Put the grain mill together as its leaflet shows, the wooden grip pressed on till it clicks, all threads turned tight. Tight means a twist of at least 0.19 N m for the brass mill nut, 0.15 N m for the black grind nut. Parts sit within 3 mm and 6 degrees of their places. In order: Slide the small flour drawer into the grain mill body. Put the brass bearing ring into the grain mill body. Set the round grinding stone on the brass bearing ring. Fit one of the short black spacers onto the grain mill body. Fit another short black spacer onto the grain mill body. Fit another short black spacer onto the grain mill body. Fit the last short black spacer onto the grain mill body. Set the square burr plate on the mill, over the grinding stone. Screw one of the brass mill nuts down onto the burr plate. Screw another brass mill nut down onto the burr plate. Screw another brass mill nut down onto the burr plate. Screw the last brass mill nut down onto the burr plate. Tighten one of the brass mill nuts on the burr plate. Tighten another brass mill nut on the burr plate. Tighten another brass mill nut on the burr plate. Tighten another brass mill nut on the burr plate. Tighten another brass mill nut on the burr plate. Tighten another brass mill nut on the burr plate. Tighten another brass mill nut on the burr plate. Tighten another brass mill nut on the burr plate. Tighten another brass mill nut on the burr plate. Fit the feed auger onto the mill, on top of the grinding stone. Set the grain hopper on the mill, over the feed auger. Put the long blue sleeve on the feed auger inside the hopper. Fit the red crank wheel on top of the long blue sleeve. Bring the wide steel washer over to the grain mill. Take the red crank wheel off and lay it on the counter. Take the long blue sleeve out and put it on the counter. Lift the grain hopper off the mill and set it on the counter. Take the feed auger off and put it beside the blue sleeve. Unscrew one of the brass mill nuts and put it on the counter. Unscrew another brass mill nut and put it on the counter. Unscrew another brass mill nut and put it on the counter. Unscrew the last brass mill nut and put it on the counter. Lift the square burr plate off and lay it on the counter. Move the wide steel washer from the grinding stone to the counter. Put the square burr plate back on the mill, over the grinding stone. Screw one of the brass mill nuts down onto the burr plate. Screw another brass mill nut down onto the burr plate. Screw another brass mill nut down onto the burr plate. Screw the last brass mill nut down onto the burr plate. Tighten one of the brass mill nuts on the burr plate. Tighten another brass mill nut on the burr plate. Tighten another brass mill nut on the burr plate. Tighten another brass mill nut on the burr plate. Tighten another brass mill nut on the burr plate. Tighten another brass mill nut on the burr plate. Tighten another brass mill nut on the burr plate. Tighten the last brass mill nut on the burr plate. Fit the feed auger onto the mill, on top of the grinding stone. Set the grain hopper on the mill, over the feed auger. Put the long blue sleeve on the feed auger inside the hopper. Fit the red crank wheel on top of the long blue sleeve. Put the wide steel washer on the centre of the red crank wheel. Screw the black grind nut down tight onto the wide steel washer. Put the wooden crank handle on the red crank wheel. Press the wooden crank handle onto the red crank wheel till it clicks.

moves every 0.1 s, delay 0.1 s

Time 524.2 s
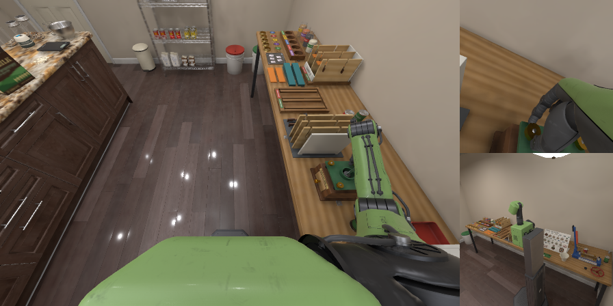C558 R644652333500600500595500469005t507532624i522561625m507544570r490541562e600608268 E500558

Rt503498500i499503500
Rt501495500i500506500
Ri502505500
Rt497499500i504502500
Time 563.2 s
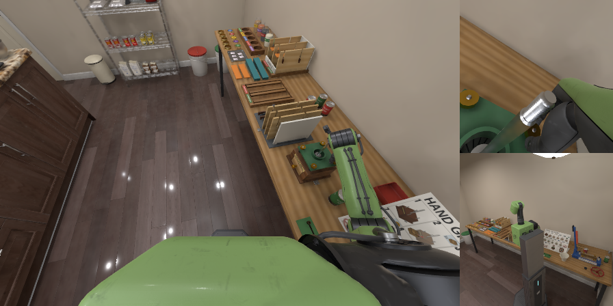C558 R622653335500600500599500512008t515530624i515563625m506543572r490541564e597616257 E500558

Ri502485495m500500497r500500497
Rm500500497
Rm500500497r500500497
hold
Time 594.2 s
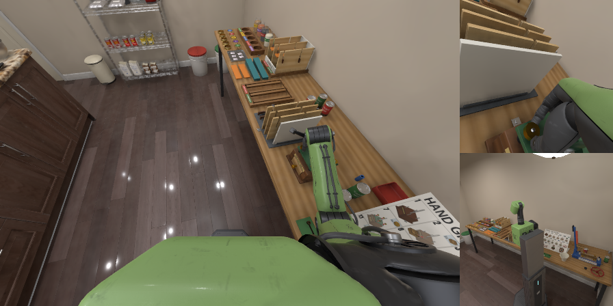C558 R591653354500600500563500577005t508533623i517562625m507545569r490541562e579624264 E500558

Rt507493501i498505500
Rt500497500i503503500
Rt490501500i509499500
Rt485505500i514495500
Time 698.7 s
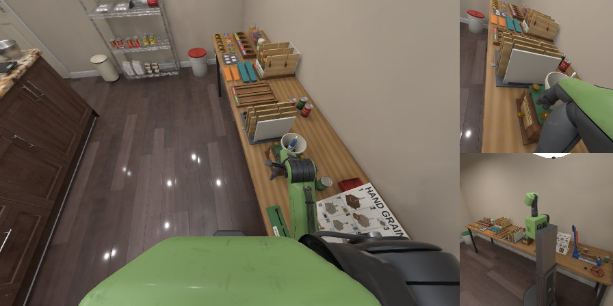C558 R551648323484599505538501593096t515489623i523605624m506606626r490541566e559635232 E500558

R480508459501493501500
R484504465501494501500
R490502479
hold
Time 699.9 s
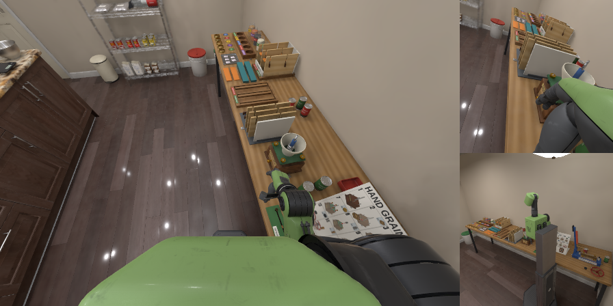C558 R542652304482598505526500597096t515489623i523605624m506606626r490541566e551631209 E500558

R501500500 B503500466
B504500457
B505500450
B506500443
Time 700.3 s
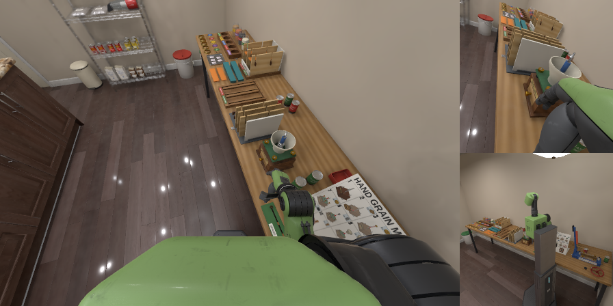C558 R542652304483598505526500596096t515489623i523605624m506606626r490541566e551631209 E500558

R500500500 B507500437
B508500430
B508500426
B508499421
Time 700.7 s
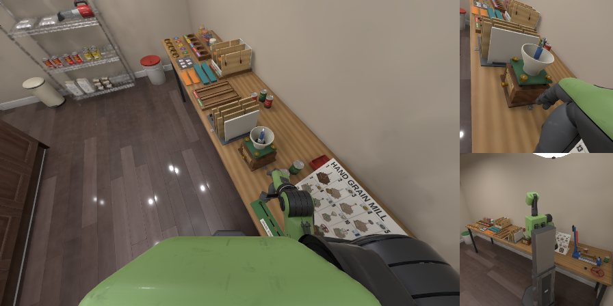C558 R542652304483598505526500596096t515489623i523605624m506606626r490541566e551631209 E500558

B509499418
B509499416
B509499416
B509499414
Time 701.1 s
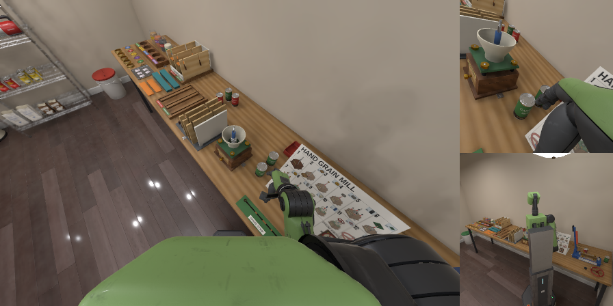C558 R542652304482598505526500596096t515489623i523605624m506606626r490541566e551631209 E500558

B509499415
B509499417
B508499420
B508499423
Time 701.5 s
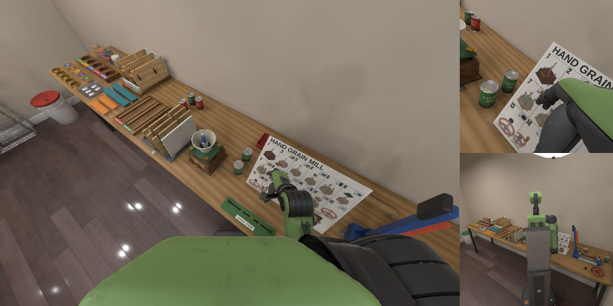C558 R542652304482598505526500596096t515489623i523605624m506606626r490541566e551631209 E500558

B508499427
B508499432
B506499439
B505500445
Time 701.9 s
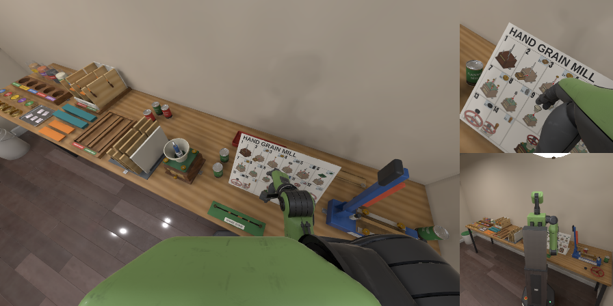C558 R542652304482598505526500596096t515489623i523605624m506606626r490541566e551631209 E500558

B505500452
B505500459
B504500468
B502500477
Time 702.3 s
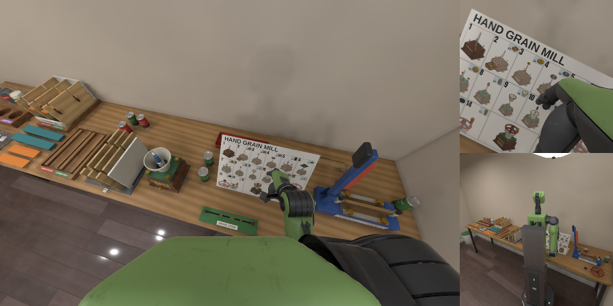C558 R542652304482598505526500596096t515489623i523605624m506606626r490541566e551631209 E500558

B501500485
R499500500 B500500493
B500500491
B500500481
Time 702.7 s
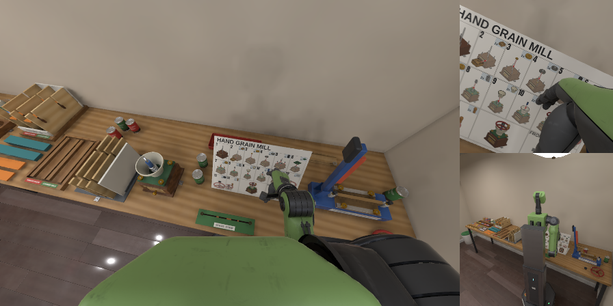C558 R542652304482598505526500596096t515489623i523605624m506606626r490541566e551631209 E500558

B500500465
R501500499 B500500452
B500500440
R501499499 B500500432
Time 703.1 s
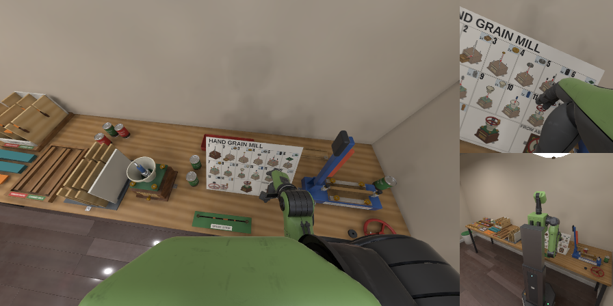C558 R542652304482598505526500596096t515489623i523605624m506606626r490541566e551631209 E500558

B500500426
B500500424
R500500500 B500500424
B500500429
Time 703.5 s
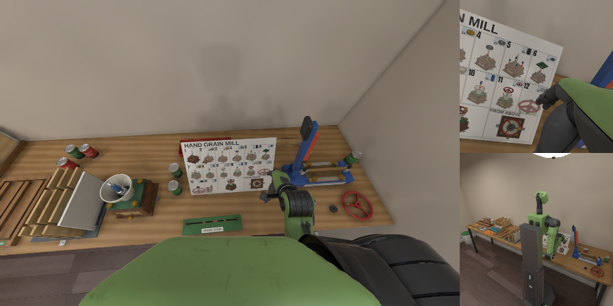C558 R542652304483598505526500596096t515489623i523605624m506606626r490541566e551631208 E500558

B500500435
B500500444
B500500456
B500500470
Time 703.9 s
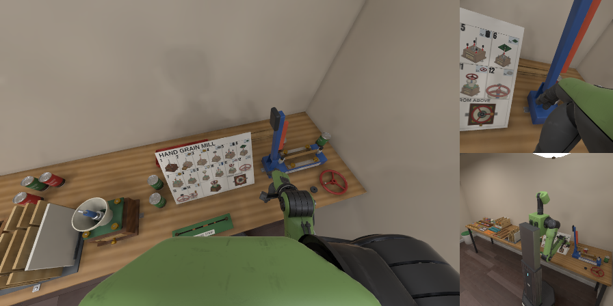C558 R542652304483598505526500596096t515489623i523605624m506606626r490541566e551631209 E500558

R499500501 B500500484
hold
R499500501
hold
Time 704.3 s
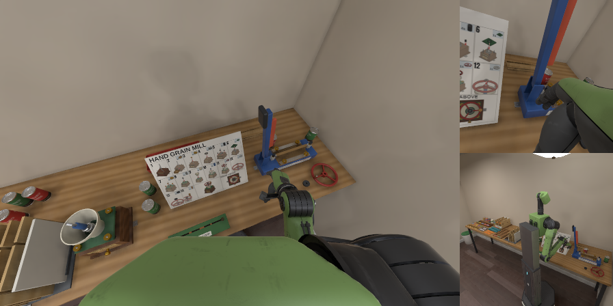C558 R542652304482598505526500596096t515489623i523605624m506606626r490541566e551631209 E500558

hold
R501502501
R509510508497504500500
R519520517495509500500
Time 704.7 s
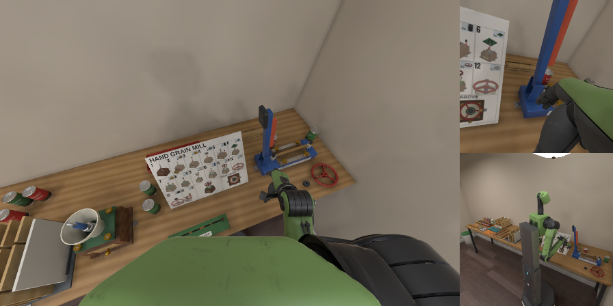C558 R542652304482598505526500596096t515489623i523605624m506606626r490541566e551631209 E500558

R528526524493512500500
R535528526493514499500
R540524526494516499500
R542520525495517498500
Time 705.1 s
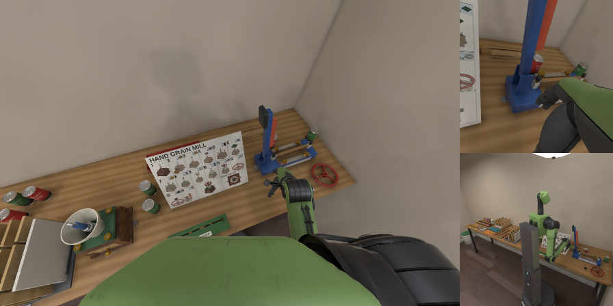C558 R555664314483599498544510589096t515489623i523605624m506606626r490541566e564632223 E500558

R544516523496517497500
R547512522496517497500
R549508521497517496500
R549505520498517496500
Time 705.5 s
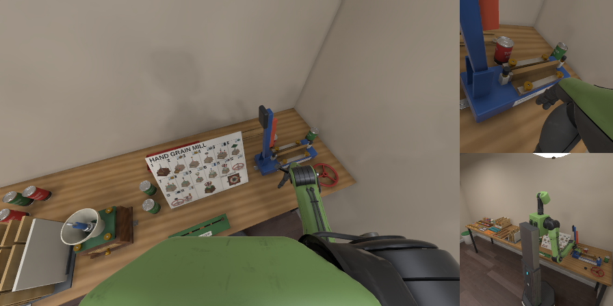C558 R570670323485599496562513577096t515489623i523605624m506606626r490541566e573631233 E500558

R549502517499517496500
R549499515500517496500
R549496513501517496500
R549494512501518496500
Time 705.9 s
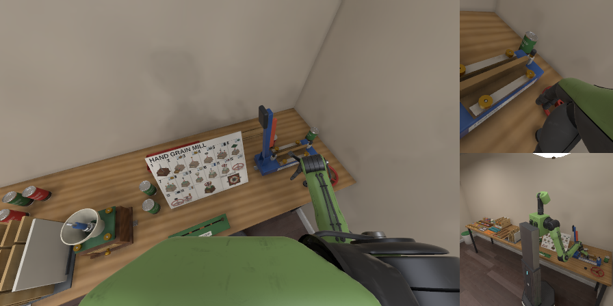C558 R591672331489599497580511559096t515489623i523605624m506606626r490541566e582627243 E500558

R549492510501518496500
R548490508501517496500
R546489506502516496500
R543488504503515496500
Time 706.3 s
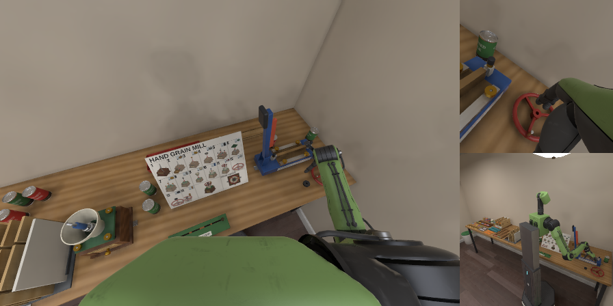C558 R611669336494600500593506536096t515489623i523605624m506606626r490541566e590622251 E500558

R536489502502513497500
R527491501502510498500
R514494500501505499500
R505497499
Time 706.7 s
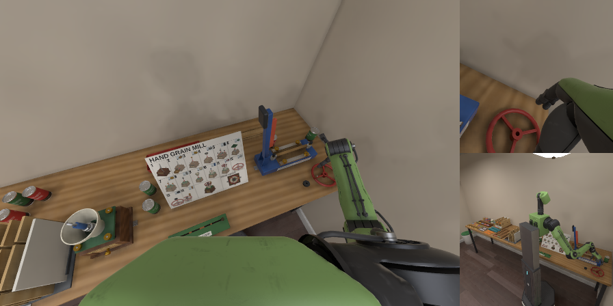C558 R626665338498600504598501518096t515489623i523605624m506606626r490541566e595617256 E500558

R501499499500500500500
hold
hold
R499505500e500505500
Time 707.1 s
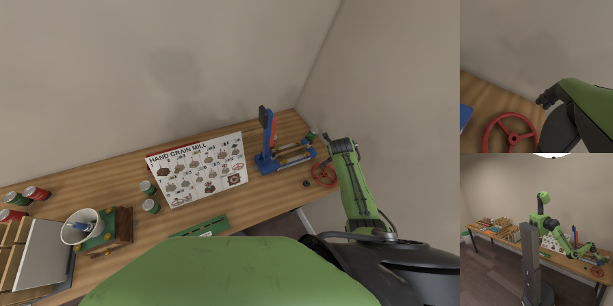C558 R628664338499600505599500517096t515489623i523605624m506606626r490541566e596617257 E500558

R499513500e500513500
R499521500e499520500
R500526500e499523500
R500527500e499523500
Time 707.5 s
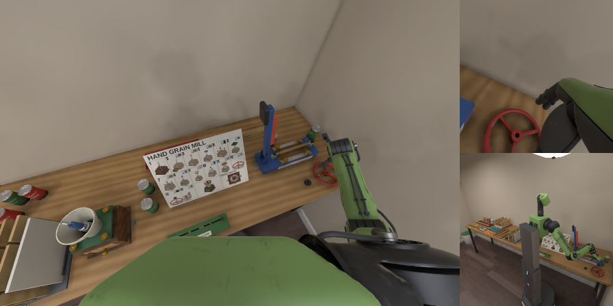C558 R627665338499600505599500517096t515489623i523605624m506606626r490541566e596616257 E500558

R499524500e500523500
R499520500e500522500
R499514500e502520500
R500506500e502512500
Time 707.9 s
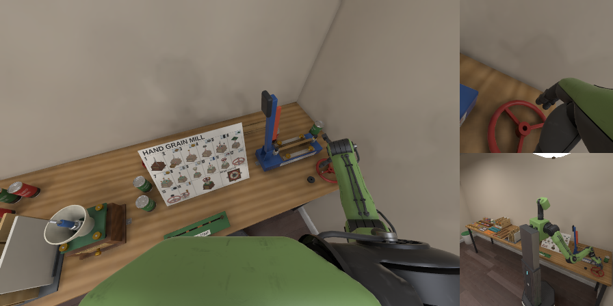C558 R627665338499600505599500517096t515489623i523605624m506606626r490541566e595616256 E500558

hold
hold
hold
hold
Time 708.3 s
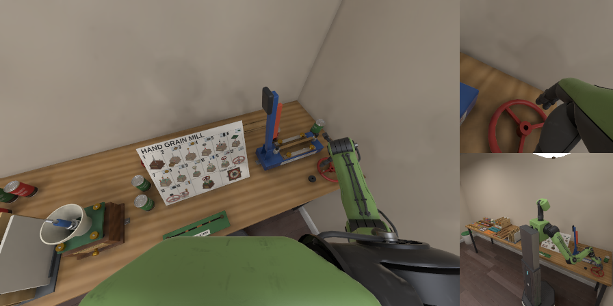C558 R627664338499600505599500517096t515489623i523605624m506606626r490541566e596617256 E500558

R500512499499496500500
R501523498499492500500
R501530497499489500500
R501529497500489500500
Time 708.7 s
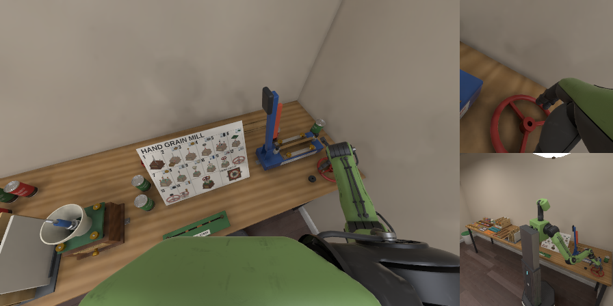C558 R628670337499600503597500524096t515489623i523605624m506606626r490541566e595618255 E500558

R500525497500491500500
R500518498500494500500
R500509500
R500503500501499500500
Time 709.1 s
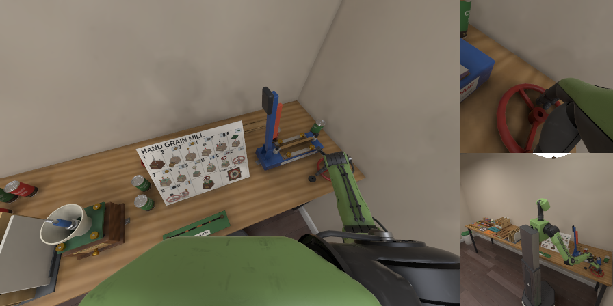C558 R628680336499600503594500535096t515489623i523605624m506606626r490541566e593620253 E500558

hold
hold
Rt500509502i500496501m500496500
Rt500510502i500495501m500495500
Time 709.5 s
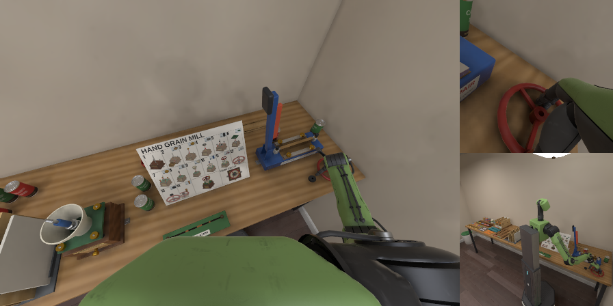C558 R628680336499600504593500536096t515489623i523605625m506606626r490541566e593620252 E500558

Rt500509501i500494501
Rt500505500i500495500m500496500
Rt500498500i500496500m500496500
Ri500497500m500496500
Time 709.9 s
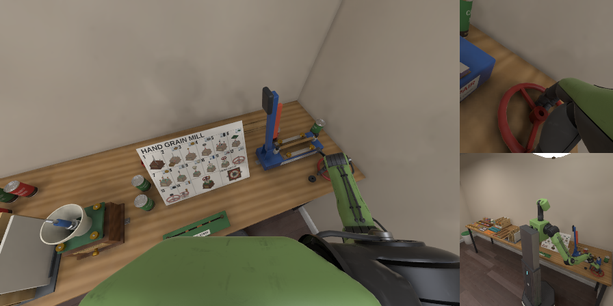C558 R628680336499600504593500535085t515498624i523596626m506599626r490541566e593620252 E500558

Ri500496500m500496500
Rm500496500
Ri500501500m500496500
Rm500495500
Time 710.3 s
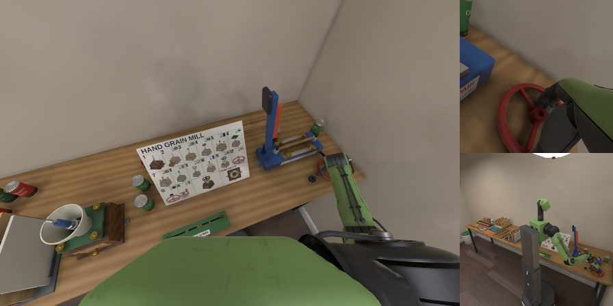C558 R628680336499600504593500535085t515495624i523594626m506595626r490541566e593620252 E500558

hold
Rt500507501i500497500m500498500
Rt500519502i500490501m500493499r500500497
Rt501531501i499485501m500487499
Rt501530500i499485500m500484498r500500497
Rt501529499i499484500m500483498r500500497
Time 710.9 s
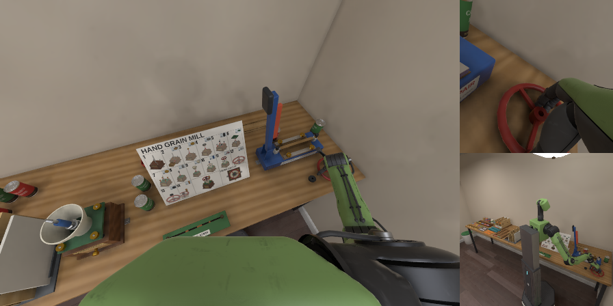C558 R628680336499600504593500535078t515500625i523593626m506594625r490541563e594620252 E500558

Rm500482498r500500497
Rr500500497
Rm500483498r500500497
hold
